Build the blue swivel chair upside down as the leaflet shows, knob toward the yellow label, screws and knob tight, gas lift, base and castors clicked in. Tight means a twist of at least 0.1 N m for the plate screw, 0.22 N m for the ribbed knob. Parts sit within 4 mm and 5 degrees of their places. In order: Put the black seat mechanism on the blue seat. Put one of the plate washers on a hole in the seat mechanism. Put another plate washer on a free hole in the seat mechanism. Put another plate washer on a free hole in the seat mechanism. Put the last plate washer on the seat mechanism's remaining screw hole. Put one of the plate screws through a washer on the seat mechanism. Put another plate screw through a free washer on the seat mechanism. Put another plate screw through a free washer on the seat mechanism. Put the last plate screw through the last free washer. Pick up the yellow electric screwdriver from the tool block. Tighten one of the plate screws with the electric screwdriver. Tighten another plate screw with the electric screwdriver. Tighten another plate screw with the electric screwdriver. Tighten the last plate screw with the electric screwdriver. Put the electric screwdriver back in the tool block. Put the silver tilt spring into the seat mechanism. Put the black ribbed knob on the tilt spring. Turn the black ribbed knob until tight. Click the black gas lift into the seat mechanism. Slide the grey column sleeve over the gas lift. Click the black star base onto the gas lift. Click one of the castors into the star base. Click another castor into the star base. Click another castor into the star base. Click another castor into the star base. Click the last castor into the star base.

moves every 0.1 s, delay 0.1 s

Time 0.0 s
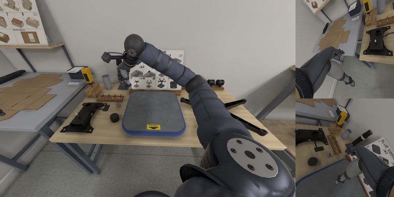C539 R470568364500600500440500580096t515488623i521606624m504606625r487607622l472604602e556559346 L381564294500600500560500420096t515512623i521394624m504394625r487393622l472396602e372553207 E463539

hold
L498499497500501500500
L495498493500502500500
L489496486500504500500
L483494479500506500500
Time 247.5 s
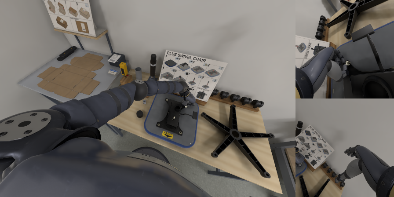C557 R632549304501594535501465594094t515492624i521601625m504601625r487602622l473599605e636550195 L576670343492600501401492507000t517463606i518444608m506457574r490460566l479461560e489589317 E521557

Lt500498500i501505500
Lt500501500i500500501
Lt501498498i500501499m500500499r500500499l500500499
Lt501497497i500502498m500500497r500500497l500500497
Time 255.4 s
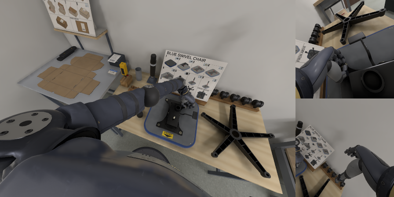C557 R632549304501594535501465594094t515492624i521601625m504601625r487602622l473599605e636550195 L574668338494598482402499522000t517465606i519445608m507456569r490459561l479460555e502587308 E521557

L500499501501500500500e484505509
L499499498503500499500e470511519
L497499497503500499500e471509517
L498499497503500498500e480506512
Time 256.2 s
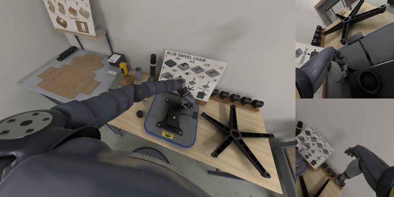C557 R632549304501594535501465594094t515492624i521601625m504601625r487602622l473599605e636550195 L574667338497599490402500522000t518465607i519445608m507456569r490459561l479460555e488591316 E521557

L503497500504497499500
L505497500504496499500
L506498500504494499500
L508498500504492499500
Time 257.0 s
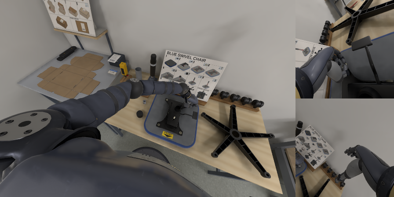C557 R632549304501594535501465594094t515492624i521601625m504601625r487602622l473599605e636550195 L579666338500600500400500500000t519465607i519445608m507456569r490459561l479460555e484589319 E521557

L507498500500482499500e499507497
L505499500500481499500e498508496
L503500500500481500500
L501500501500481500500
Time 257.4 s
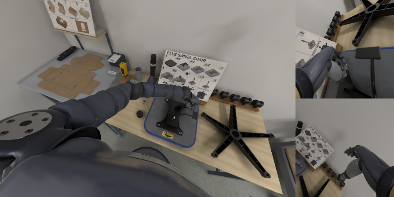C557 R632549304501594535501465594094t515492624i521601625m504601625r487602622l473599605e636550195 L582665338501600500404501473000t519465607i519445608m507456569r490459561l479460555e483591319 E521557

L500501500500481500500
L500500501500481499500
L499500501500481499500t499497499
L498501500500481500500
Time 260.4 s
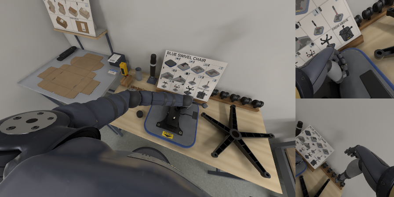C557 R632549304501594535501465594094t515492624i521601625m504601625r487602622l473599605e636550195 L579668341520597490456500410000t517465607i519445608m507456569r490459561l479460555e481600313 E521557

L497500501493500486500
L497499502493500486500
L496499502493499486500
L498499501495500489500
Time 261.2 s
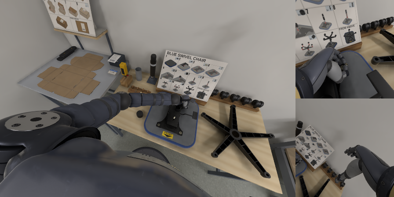C557 R632549304501594535501465594094t515492624i521601625m504601625r487602622l473599605e636550195 L578667341548585477456500410000t517465607i519445608m507456569r490459561l479460555e468606313 E521557

hold
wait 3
L501499499
L501498499
L502497499
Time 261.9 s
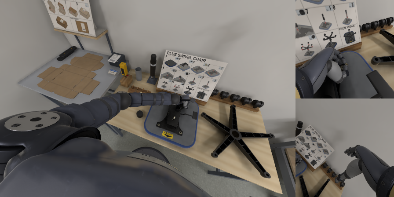C557 R632549304501594535501465594094t515492624i521601625m504601625r487602622l473599605e636550195 L579667341548585477456500410000t517465607i519445608m507456569r490459561l479460555e468605313 E521557

L502497499
L502497499501500502500
L503496499502500503500e506495504
L506496498503500506500
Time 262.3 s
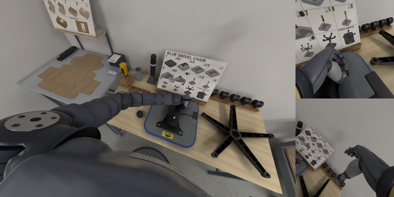C557 R632549304501594535501465594094t515492624i521601625m504601625r487602622l473599605e636550195 L579665341547585477456500410000t517465607i519445608m507456569r490459561l479460555e469605313 E521557

L508497499504500509500
L510499500506500512500
L511499500507500514500
L512500500508500515500
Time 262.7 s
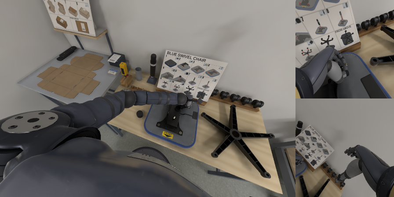C557 R632549304501594535501465594094t515492624i521601625m504601625r487602622l473599605e636550195 L582664341536592483456500410000t517465607i519445608m507456569r490459561l479460555e476601314 E521557

L512502500508500516500
L511504500508500516500
L511504500507500515500t500496497i500502499
L508504500506500512500
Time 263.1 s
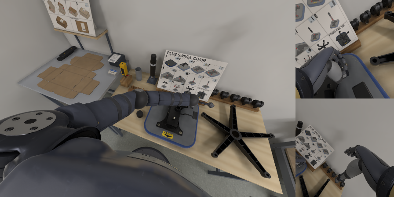C557 R632549304501594535501465594094t515492624i521601625m504601625r487602622l473599605e636550195 L586666341513599493456500410000t517465607i519445608m507456569r490459561l479460555e492596310 E521557

L504502499504500506500
hold
Lt501497499
L499500501500500500500
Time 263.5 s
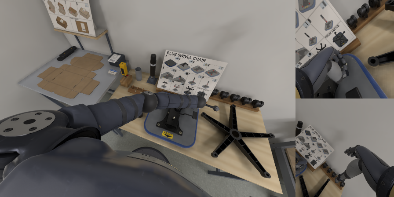C557 R632549304501594535501465594094t515492624i521601625m504601625r487602622l473599605e636550195 L588667341502600499456500410000t517465606i519445609m507456569r490459561l479460555e500594305 E521557

hold
L501500500500501500500
L500500499500503501500
L499500499501507501500
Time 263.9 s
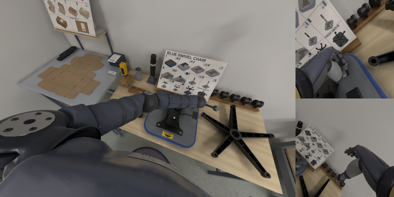C557 R632549304501594535501465594094t515492624i521601625m504601625r487602622l473599605e636550195 L588667341502600499456500410000t518465606i519445609m507456569r490459561l479460555e500594304 E521557

L499500499501512502500
L500501499501515502500
L501501498502515502500
L500502498502513502500e496497506
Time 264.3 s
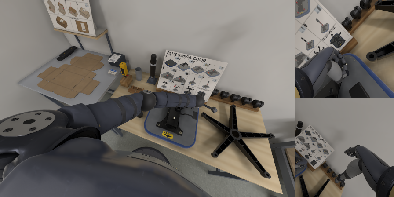C557 R632549304501594535501465594094t515492624i521601625m504601625r487602622l473599605e636550195 L588667341499600500442500418000t518465606i519445609m507456569r490459561l479460555e498594306 E521557

L500503499501508501500
L500503500500504501500
L500503499
L500502499
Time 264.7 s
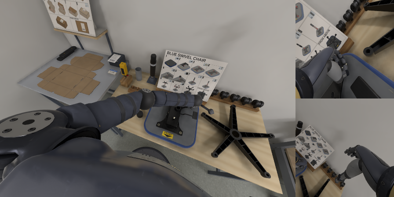C557 R632549304501594535501465594094t515492624i521601625m504601625r487602622l473599605e636550195 L588669341497600502432500427000t518465606i519445609m507456569r490459561l479460555e498593307 E521557

hold
hold
Lt500498499
Lt500499500i500501500
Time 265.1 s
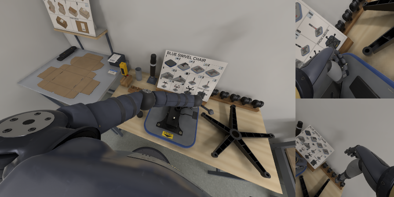C557 R632549304501594535501465594094t515492624i521601625m504601625r487602622l473599605e636550195 L588669340497600502432500427000t518465606i519445609m507456569r490459561l479460555e498593307 E521557

Lt500501500i500499500
Lt500502500i500497500
Lt500504500i499496500
Lt500505500i499493500m500500502r500500501l500500501
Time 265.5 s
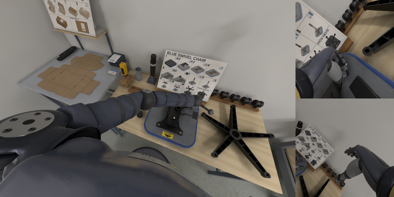C557 R632549304501594535501465594094t515492624i521601625m504601625r487602622l473599605e636550195 L588669340497600502432500427000t518465606i519444608m507456569r490459561l479460555e498593307 E521557

Lt500503500r500500502l500500502
Lt500501500i500497499m500501503r500501503l500501503
Lm499500504r500500502
Lr500500502
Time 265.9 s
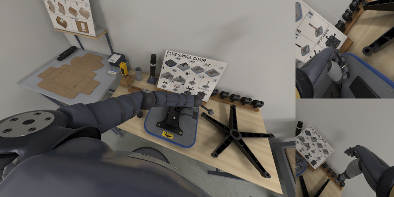C557 R632549304501594535501465594094t515492624i521601625m504601625r487602622l473599605e636550195 L588669340497600502432500427007t518469606i518437608m507457571r490460563l478460557e498593307 E521557

Lr500500502l500500501
hold
hold
L500498500
L500495500
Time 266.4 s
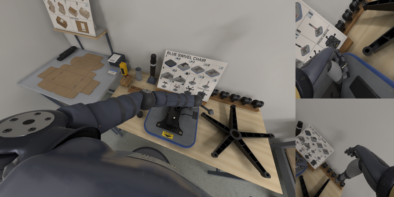C557 R632549304501594535501465594094t515492624i521601625m504601625r487602622l473599605e636550195 L588669340497600502432500427007t518469606i518437608m506457574r490460566l478461559e498593307 E521557

L499493501
L497491502499500499500
L494490505
L492491508499500498500
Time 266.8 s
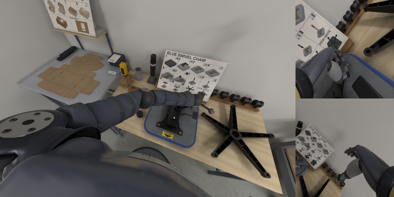C557 R632549304501594535501465594094t515492624i521601625m504601625r487602622l473599605e636550195 L588666341497600502432500427007t518469606i518437608m506457574r490460566l478461559e496593309 E521557

L493493506498500498500
L495495505
hold
L499499500
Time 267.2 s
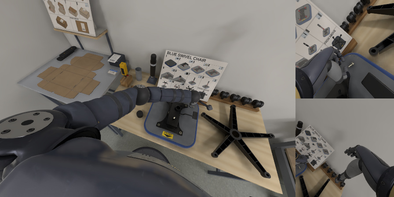C557 R632549304501594535501465594094t515492624i521601625m504601625r487602622l473599605e636550195 L585663343500600500432500427007t518469606i518437608m506457574r490460566l478461559e492592313 E521557

hold
hold
hold
L500495500
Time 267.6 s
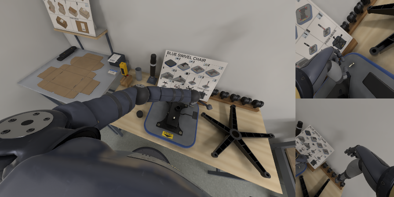C557 R632549304501594535501465594094t515492624i521601625m504601625r487602622l473599605e636550195 L585663343499600500432500427007t518469606i518437608m506457574r490460566l478461559e491592313 E521557

L500489500
L500482500500499500500
L500479499500498500500
L500482498500498500500
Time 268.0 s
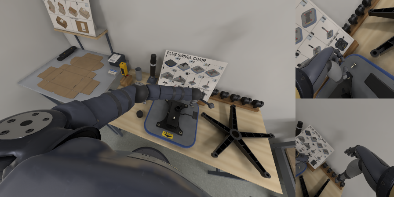C557 R632549304501594535501465594094t515492624i521601625m504601625r487602622l473599605e636550195 L585657343500600500432500426007t518469606i518437608m506457574r490460566l478461559e490591315 E521557

L500489498500497500500
L500501498500497500500
L501513498500498500500
L500521498500498500500e506505493
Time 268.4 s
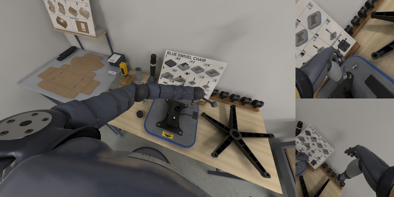C557 R632549304501594535501465594094t515492624i521601625m504601625r487602622l473599605e636550195 L585655342500600500435500424007t518469606i518437608m506457574r490460566l478461559e490590316 E521557

L500523499
L500518500500499500500
L500511499
hold
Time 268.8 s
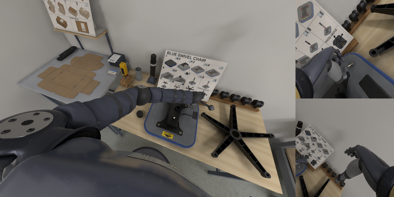C557 R632549304501594535501465594094t515492624i521601625m504601625r487602622l473599605e636550195 L585663342499600500437500422007t518469606i518437608m506457574r490460566l478461559e492592312 E521557

hold
hold
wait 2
L500503501
L500507501
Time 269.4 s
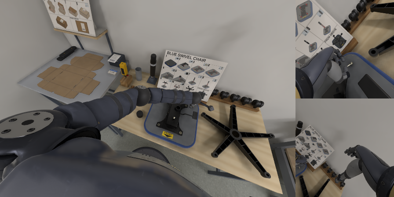C557 R632549304501594535501465594094t515492624i521601625m504601625r487602622l473599605e636550195 L585664342500600500437500422007t518469606i518437608m506457574r490460566l478461559e492593312 E521557

L500510500500499499500
L500511500
L500511500
L499510500
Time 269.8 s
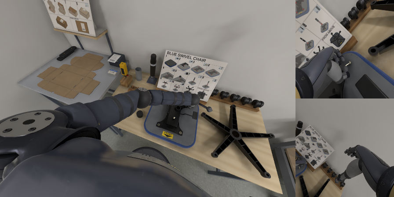C557 R632549304501594535501465594094t515492624i521601625m504601625r487602622l473599605e636550195 L585668342500600500438500422007t518469606i518437608m506457574r490460566l478461559e493594310 E521557

L499507500
L500504500
hold
hold
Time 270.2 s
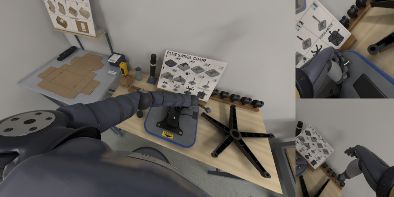C557 R632549304501594535501465594094t515492624i521601625m504601625r487602622l473599605e636550195 L585671343501600500438500422007t518469606i518437607m506457574r490460566l478461559e495595308 E521557

hold
Li499499501
L499503500t500500501
hold
L499503500i499499502
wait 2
Lt500495500i500504501
hold
Li500505500
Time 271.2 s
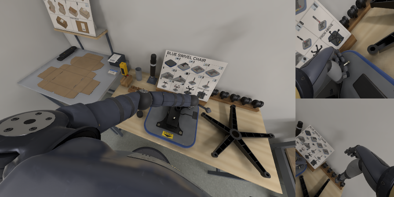C557 R632549304501594535501465594094t515492624i521601625m504601625r487602622l473599605e636550195 L585671343501600500438501422004t517467606i518438608m506457574r490460566l478461559e495595308 E521557

Li500505500
hold
Lt500499500i500504500
Lt500498500i500504501
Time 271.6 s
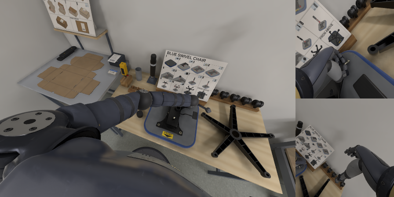C557 R632549304501594535501465594094t515492624i521601625m504601625r487602622l473599605e636550195 L585671343501600500438501422000t517464606i519443607m506457574r490460566l478461559e495595308 E521557

Li500504501
Lt500497501i500504501
Lt500496500i500504500
Lt500499499i500501499
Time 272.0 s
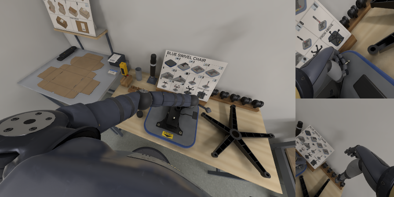C557 R632549304501594535501465594094t515492624i521601625m504601625r487602622l473599605e636550195 L585671343501600500438501422000t517462607i519446608m506457574r490460566l478461559e495595308 E521557

Lt501498498i501503498m500500497r500500497l501500498
hold
Lt501497498m500500497r500500497l501499497
Lm500500497r500500497
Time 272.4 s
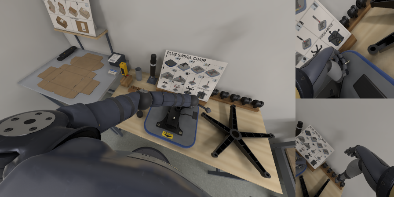C557 R632549304501594535501465594094t515492624i521601625m504601625r487602622l473599605e636550195 L585671343501600500438501422000t518462606i519446607m506457571r490460563l479461557e495595308 E521557

Lm500500497r500500497l500500498
Lt500497499m500500497r500500497l500500498
hold
L500502499m500500497r500499498l500499498
L500500500
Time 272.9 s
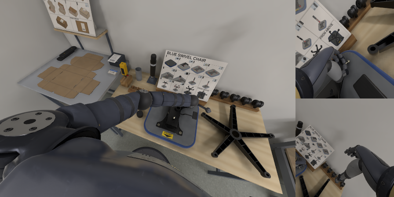C557 R632549304501594535501465594094t515492624i521601625m504601625r487602622l473599605e636550195 L585671343501600500438501422000t518462606i519446607m506457567r490460560l479460554e495595308 E521557

L500498500
L499495500m500499499r500499499l500499499
L499491500
L499489500
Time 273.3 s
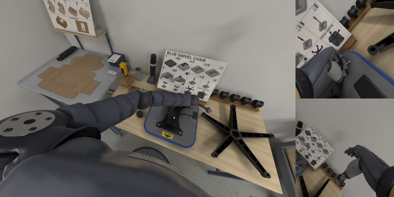C557 R632549304501594535501465594094t515492624i521601625m504601625r487602622l473599605e636550195 L585669342500600500438500422000t518462606i519446607m506456565r490459558l478459553e494595309 E521557

L500488500
L500490500
L500493500
L500496500
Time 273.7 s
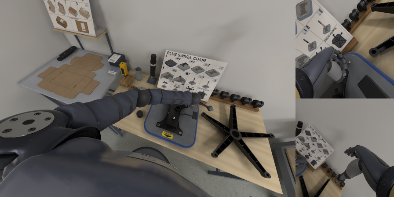C557 R632549304501594535501465594094t515492624i521601625m504601625r487602622l473599605e636550195 L585665342500600500438500422000t518461606i519446607m506456564r490458558l478458552e492594311 E521557

hold
L500499500
hold
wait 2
L498497500499501499500
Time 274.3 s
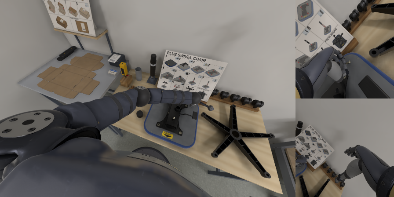C557 R632549304501594535501465594094t515492624i521601625m504601625r487602622l473599605e636550195 L585664342500600500438500422000t518461606i519446607m506456564r490458558l478458552e492593311 E521557

L495494499497501497500
L491490499495501494500e478499514
L488487498493502491500e471500517
L484484498491503489500
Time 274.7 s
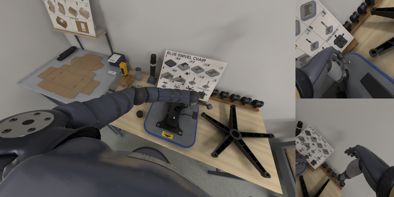C557 R632549304501594535501465594094t515492624i521601625m504601625r487602622l473599605e636550195 L583662342505600496437500423000t518461606i519446607m506456564r490458558l478458552e487594315 E521557

L482483497489503488500
L480483497489503487500
L478484496488503487500
L476486496488504487500
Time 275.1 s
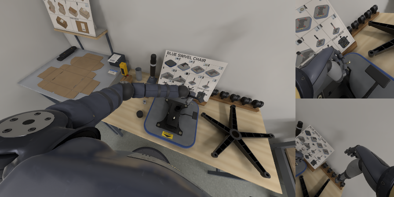C557 R632549304500594535501465594094t515492624i521601625m504601625r487602622l473599605e636550195 L577654340522596482433501425000t518461606i519446607m506456564r490458558l478458552e470595321 E521557

L476489495488504487500
L475491495487504487500
L474491494487504487500e463497504
L474491495487503487500e465495503
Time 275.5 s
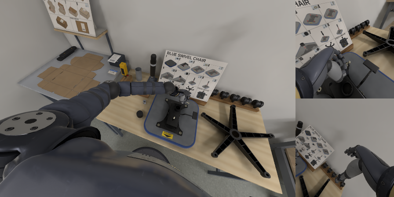C557 R632549304501594535501465594094t515492624i521601625m504601625r487602622l473599605e636550195 L567649337538585464430501429000t518461606i519446607m506456564r490458558l478458552e453596323 E521557

L475492495487503488500
L475494494487504488500
L474495494487504488500
L474497494486504488500
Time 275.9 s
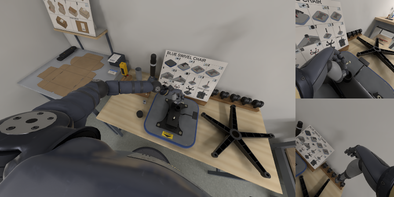C557 R632549304501594535501465594094t515492624i521601625m504601625r487602622l473599605e636550195 L556644334550568447427502432000t518461606i519446607m506456564r490458558l478458552e438596323 E521557

L474498493486504488500
L474500493486504488500
L474501493486504488500
L474502493486504488500
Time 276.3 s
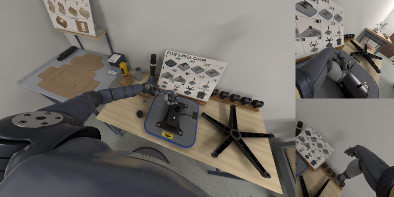C557 R632549304501594535501465594094t515492624i521601625m504601625r487602622l473599605e636550195 L545643331557547433423502436000t518461606i519446607m506456564r490458558l478458552e430606312 E521557

L474503492486504488500
L474503492486504489500
L475503492486504489500
L475502493486504489500
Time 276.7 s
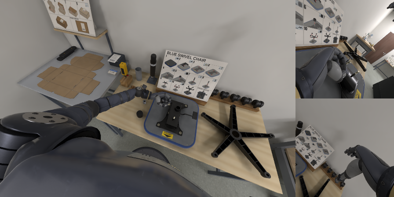C557 R632549304501594535501465594094t515492624i521601625m504601625r487602622l473599605e636550195 L534643327560522423420503440000t518461606i519446607m506456564r490458558l478458552e426613303 E521557

L476502493487504490500
L479503493488503491500e503510487
L483503494490503493500e506511486
L488502496493502495500e506508489
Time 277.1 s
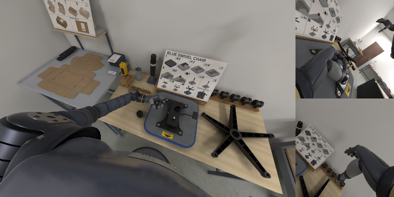C557 R632549304501594535501465594094t515492624i521601625m504601625r487602622l473599605e636550195 L523643324557497418418504443000t518461606i519446607m506456564r490458558l478458552e426617297 E521557

L493501497495502497500e505505494
hold
hold
hold
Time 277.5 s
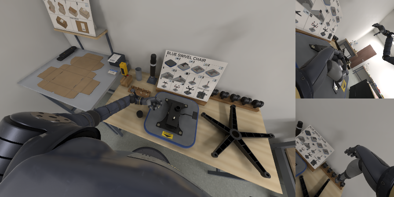C557 R632549304501594535501465594094t515492624i521601625m504601625r487602622l473599605e636550195 L520643322555488417417504445000t518461606i519446607m506456564r490458558l478458552e428620294 E521557

L500500500
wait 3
Rt500499500i501502500m501501501r500492501l499500500
Rt500497499i502503499m501503500r500464494l501481505
Rt500496499i502504499m502504500r502445472l505452495
Ri502503499m502504500r503452448l507443467
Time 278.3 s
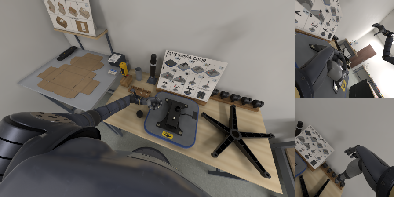C557 R632549304501594535501465594096t515491624i522603625m504603626r487587622l473593608e636550195 L520643323555488417417504445000t518461606i519446607m506456564r490458558l478458552e428619294 E521557

Rl504464449
Rr501495478l501492463
Rl499503487
Rr500501495l501501496
